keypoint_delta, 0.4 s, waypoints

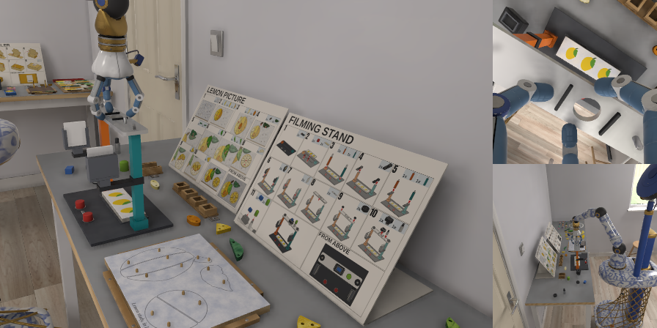R -309 223 970, -7 99 9, 56 12 -82, 53, tips 0 -33 143, 33 12 143, -33 11 143. Base. Camera 476, 1 33 94, 100 -4 0

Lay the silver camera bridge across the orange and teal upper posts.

R506504492477487534502507497t500486503i505511503m494512503 B500500500
